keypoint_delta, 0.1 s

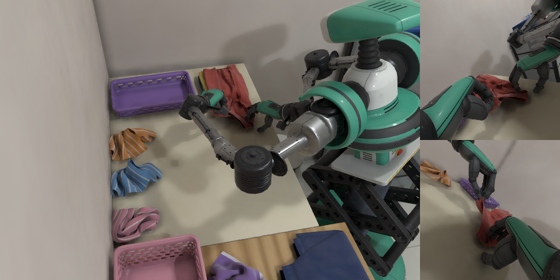R 163 987 1107, -37 91 20, -67 -40 62, 38, tips 14 20 124, 21 73 125, 4 73 125, -13 75 121, -27 76 109. L 43 922 1100, 29 91 29, -33 38 -87, 0, tips 14 -47 121, 21 -56 125, 4 -56 125, -12 -50 122, -28 -53 109. Base. Camera 1772, 0 69 72, 100 0 0

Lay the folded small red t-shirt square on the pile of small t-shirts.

R494499491499502503495495511t501495501r500500500l500501500 L502489506496502494499500502t504487494i499512495m500506497r500499500l500499500 B500500500
